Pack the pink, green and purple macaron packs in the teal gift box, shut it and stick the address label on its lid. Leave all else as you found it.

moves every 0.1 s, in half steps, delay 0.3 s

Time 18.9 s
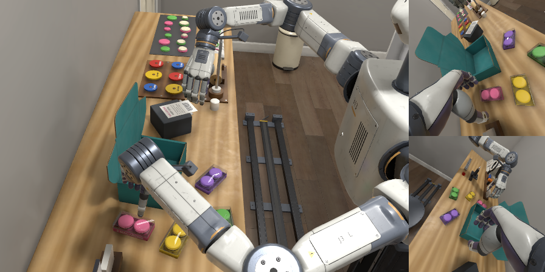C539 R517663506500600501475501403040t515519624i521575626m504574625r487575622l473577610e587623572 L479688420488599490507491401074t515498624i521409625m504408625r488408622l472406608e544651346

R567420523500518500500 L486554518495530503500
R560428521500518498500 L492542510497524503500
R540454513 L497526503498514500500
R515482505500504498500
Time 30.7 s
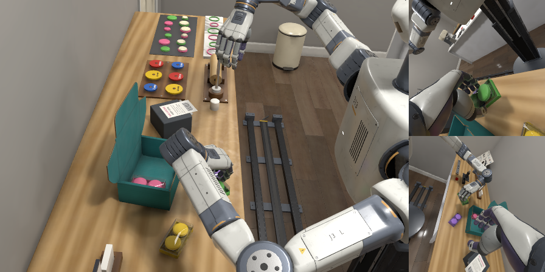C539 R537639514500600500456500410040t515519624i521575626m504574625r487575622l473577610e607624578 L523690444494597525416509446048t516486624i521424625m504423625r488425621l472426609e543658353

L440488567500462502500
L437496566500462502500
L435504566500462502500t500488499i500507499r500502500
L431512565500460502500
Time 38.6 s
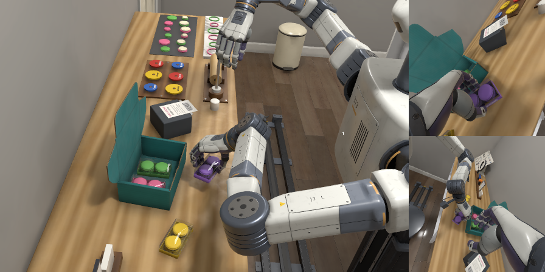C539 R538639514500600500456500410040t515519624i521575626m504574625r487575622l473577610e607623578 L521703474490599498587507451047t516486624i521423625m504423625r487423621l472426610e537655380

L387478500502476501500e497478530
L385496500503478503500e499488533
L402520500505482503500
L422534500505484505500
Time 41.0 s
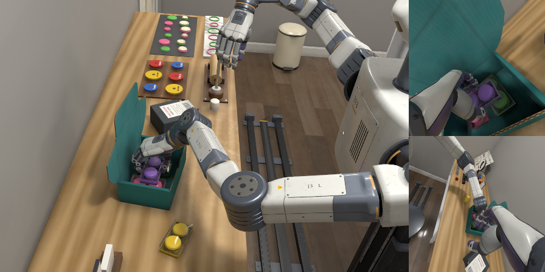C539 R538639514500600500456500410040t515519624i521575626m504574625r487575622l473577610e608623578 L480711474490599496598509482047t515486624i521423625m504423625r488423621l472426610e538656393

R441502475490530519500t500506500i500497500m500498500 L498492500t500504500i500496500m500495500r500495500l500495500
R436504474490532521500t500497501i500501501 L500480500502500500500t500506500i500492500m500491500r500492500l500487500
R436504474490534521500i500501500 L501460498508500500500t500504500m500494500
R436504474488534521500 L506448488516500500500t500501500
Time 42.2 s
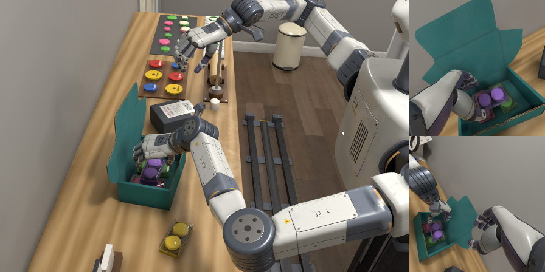C539 R503640500462592494420464452035t515522625i521572625m504572625r487573622l473575610e597621575 L484695464491595531598514485061t515491624i521415625m504415626r488415621l472413610e538657369

R434504472491534523500 L477502446539500499500
R432504473491534523500 L477506454533500499500
R434504472489534523500 L479508464529500499500e524510464
R434504472488534521500 L484506475520500499500e517506476
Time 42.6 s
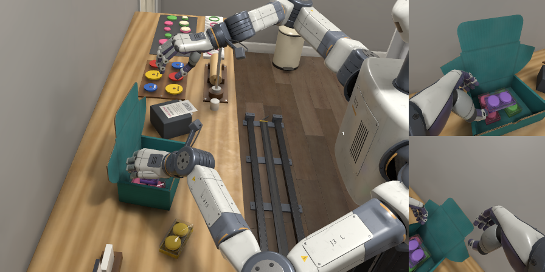C539 R489641494448586498418450474035t515522625i521572625m504572625r487573622l473575610e585620571 L481692452492582557598518489061t515491624i521415625m504415626r488415621l472413610e546663350

R436504472488534521500
R443502474492530518500e432510444
R452502478493526516500e443508448
R468502485494518512500e463504463
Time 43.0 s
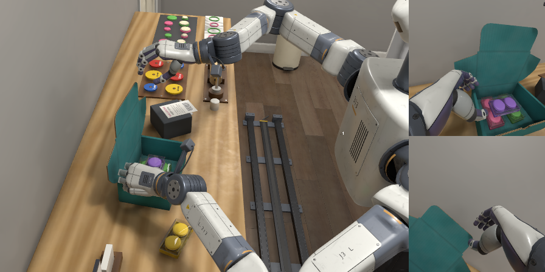C539 R476641489437577505423437497035t515522625i521572625m504572625r487573622l473575610e570622562 L477693446492571570598519492061t515491624i521415625m504415626r488415621l472413610e552666342

R486502493497508507500
hold
R500498502
hold
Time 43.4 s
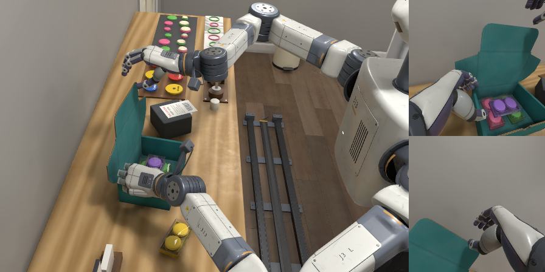C539 R467642485431571512430430512035t515522625i521572625m504572625r487573622l473575610e558624551 L477693446492571570598519492061t515491624i521415625m504415626r488415621l472413610e552666342

R498504500t500505500i500496500m500496500r500494500l500497500 L500504500
R494524501 L500516500
R492546502t500505500i500496500m500496500r500494500l500497500 L500530500
R494554501t500505500i500496500m500496500r500494500l500496500 L498534500
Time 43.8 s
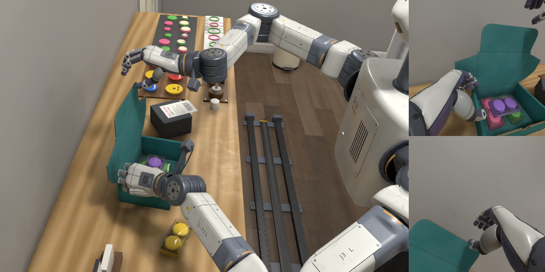C539 R467642485430571512430429512035t515522625i521572625m504572625r487573622l473575610e557624551 L477693446492571570598519492061t515491624i521415625m504415626r488415621l472413610e552667342

R498546500t500505500i500496500m500496500r500494500l500496500 L498530500
R500534500t500505500i500496500m500496500r500494500l500496500 L500520500
R500524498t500504500i500496500m500496500r500494500l500495500e497504497 L502516500
R500516498t499505500i500496500m500496500r500494500l500495500
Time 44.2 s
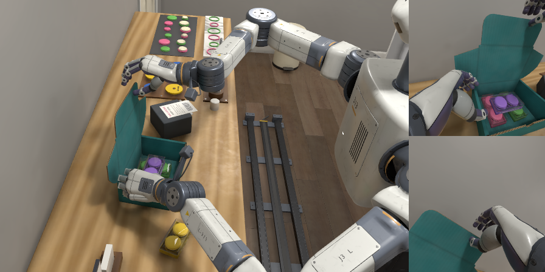C539 R466650485430571512430429512023t515529625i521566625m504567625r487564622l473570610e557628550 L477698446492571570598519492061t515491624i521415625m504415626r488415621l472413610e553669343

R500510500t499505500i500495500m500496500r500494500l500494500
R500510500t500499500i500495500m500496500r500499499l500494500
R500508500t500498500i500495500m500496500 Lt498501500
R502508500501500504500i501500500m500495500l500500499 Lt497501500
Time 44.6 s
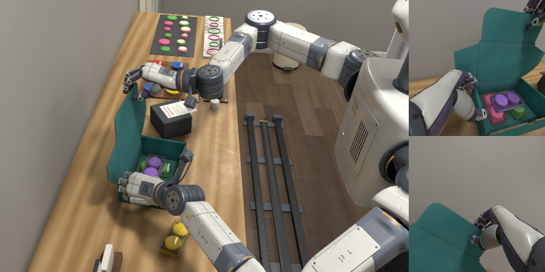C539 R466654485430570512431429512013t515534625i521561625m504562625r487558623l473564610e556630550 L477700446492571570598519492061t517491624i521415625m504415626r488415621l472413610e554670343

R504510499502500508500i500501500m500495500
R504510499503500512500m500495500
R506510501502502516500m500495500 L498504500t496502500
R510512500502502518500t501506498i500497499m500500499
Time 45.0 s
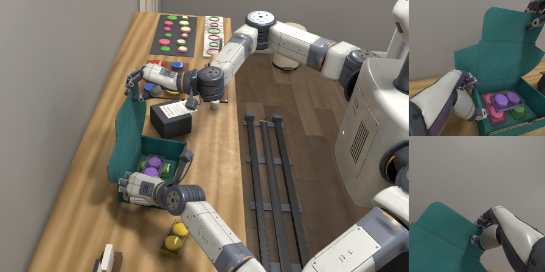C539 R466655485429569512432428511010t515533625i521559626m504556625r487558622l472562609e556630550 L477700446492571570598519492060t517490625i521415625m504415626r488415621l472413610e554670343

R514514499503500522500t501512497i500493498m501499499r500498499
R516518498504500526500t502518494i500490496m501497497r501497499
R518522498505500532500e499528496 Lt495502499
R522530497506500536500t501515495i499490497m500495497
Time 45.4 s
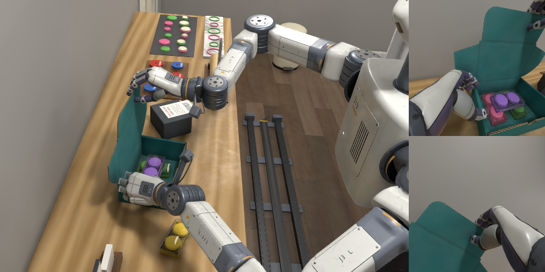C539 R468655485421560514441420510008t515534624i521559625m504555626r487559622l472564609e557634550 L477700446492571570598519492060t516491625i521415625m504415626r488415621l472413610e554670343

R524540497507500537500i499491498
R524550497507500537500
R518556498506500536500t501512496r500497499l501496499 Lt495503500
R512554497505500532500 Lt495504500
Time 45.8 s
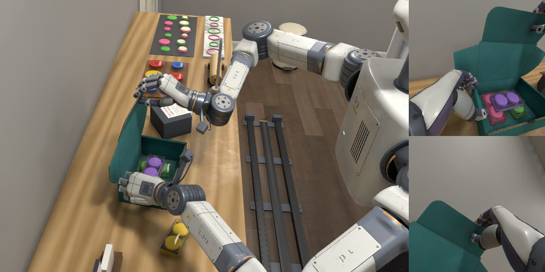C539 R472657484410540516460408507005t515537624i521559625m504555625r488559622l472565609e557639550 L478700446492571570598519492060t516490624i521415625m504415626r488415621l472413610e554670343

R506552499504500528500t501508497m500493497r500497499e490540474
R502546500503500522500t500506497m501492496r500496499l500501501
R500538500502500518500 Lt494503499
R500526500
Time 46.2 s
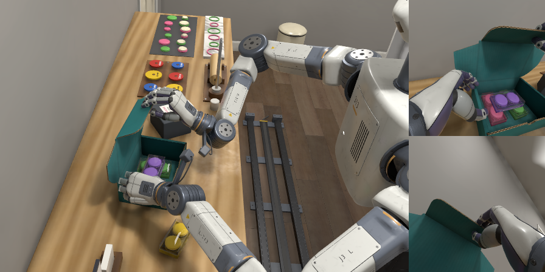C539 R476665483403517517483402503000t515542622i521556625m504556625r488557621l473562608e556649547 L477700446492571570598519492061t516491624i521415625m504415626r488415621l472413610e554670343

Rm500493497l500499500 Lt494503499
hold
Lt494503500
Rl500499500
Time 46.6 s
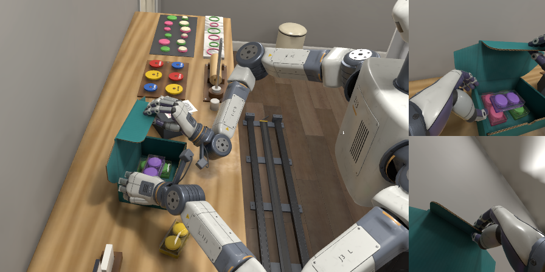C539 R477670483402507517493400501000t515540622i521554625m505554624r488555621l473564609e555654543 L477700447492571570598519492061t516491624i521415625m504415626r488415621l472413610e554670343

R498502500499500496500t500504499i500497499m500497499 L498494499t498495500i500505500m500505500r500505500l500504500
R504494499498500492500t501500500i500500501m501500500r500501500l500501500 L500474498500500500500t499495500
R510480498497500488500t500498500i500502500m500502500r500502500l500503500 L499456496502492500500t500495500i500505500m500505500r500505500
R516470496496500484500t500496500i500504500m500504500r500505500l500505500 L500448492503482497500t501499500i500501500m500501500l500503499
R523452495495500481500t500488501i500512500m500509500r500511500l500509500e507464523 L499450480503472495500t501493500i499504500m500502500e507508496
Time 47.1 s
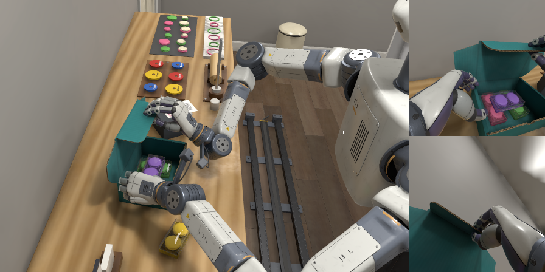C539 R477670483402508517492400501000t515540623i521554625m504554625r488555621l473562609e555654543 L477699446492571570598518492057t514489624i521417625m504418626r488417621l472416610e553670343

R533430492495500481500t500479501i500524499m500524500r500523500l499516500e508454527 L496450466505466495500t501498500i500502500l500501500e508504492
R540412495490502482500t500482501i500520500m500519500r500518500l500513500e510452524 L489452451505462495500t501491499i500505499m500504499
R541412501480506484500t500488501i500511500r500511500e508464517 L482458441504462493500t500502500i500499500m500500499
R532418515470508484500l500502500e510470518 L468464433504462493500i500499500m500499500
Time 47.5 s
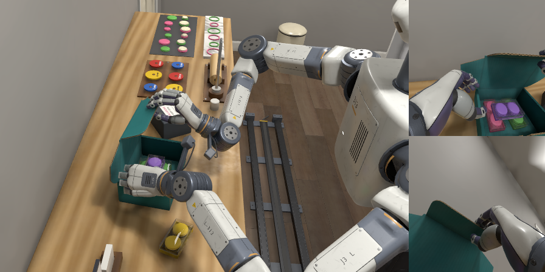C539 R481663483403520517481402504016t515532623i521563625m504562625r488563621l473570609e556650547 L477689444484570570598516507048t515484624i521422625m504421626r488421621l472420609e554670342

R521428538466510485500t500497500e521474528 L454472435504462493500
R506440562466510485500t500499500e533472535 L439484442503462493500
R491456578466510485500e543476543 L428492457503462493500
R479470587464510486500e547480542 L423502471503462493500
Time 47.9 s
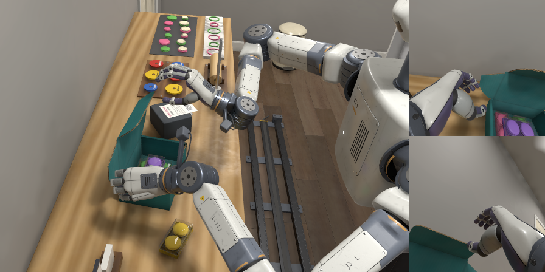C539 R488646484407533516470407520048t515516625i521579625m504578625r488578621l473581609e558642551 L472681431469568566594511533047t515484624i521422625m504422625r488421621l472419609e555670340

R472480591464510486500e551484544 L423506485504462493500
R466492590464508486500e549490536 L427510494504462493500
R463506587466508487500e544496529 L433512503503464495500
R460524583466510487500e534502521 L446512508501468496500
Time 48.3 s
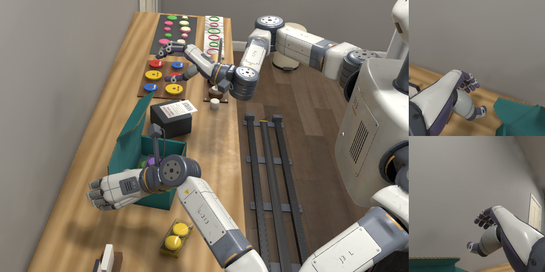C539 R486638500412547512463418544048t515515624i521579625m504579625r488578621l473581610e566637560 L457680422456569557582505557048t515485624i521422625m504421625r488421621l472419609e552669345

R458540575464510488500e526504516 L459510510501472496500
R460556565464510488500 L473508506501480496500
R461564554466512487500
R463572545466512487500
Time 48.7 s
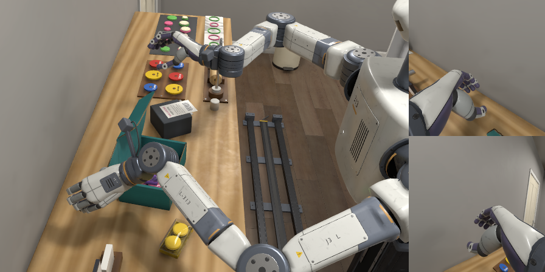C539 R479641516418557505459435564048t515515624i521579625m504579625r488578621l473581610e575635566 L444682422446570547567501575048t515485624i521422625m504421625r488421621l472419609e545667359

R463576537466510487500
R466580532464510488500e492516494 L500500500
R468584530464512486500e488516491
R469582526466512487500e488516491
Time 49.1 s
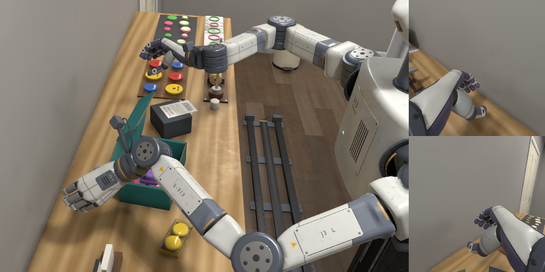C539 R471655527423564496460457581048t515515624i521579625m504579625r488578621l473581610e577638567 L441683423444570544562499579048t515485624i521422625m504421625r488421621l472419609e543666365

R471580523466512487500
R476574520469512489500
R479562515473510490500
R486544511482508492500
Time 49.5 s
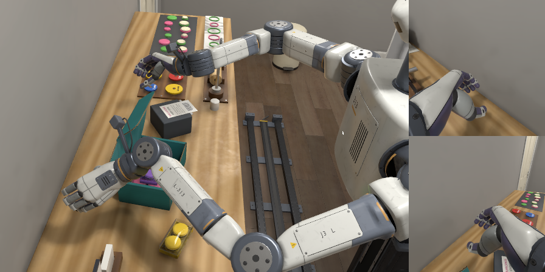C539 R465671532429569485464482591048t515515624i521579625m504579625r488578621l473581610e575642565 L441683423444570544562500579048t515485624i521422625m504421625r488421621l472419609e543667365

R493522506491504496500
hold
hold
hold
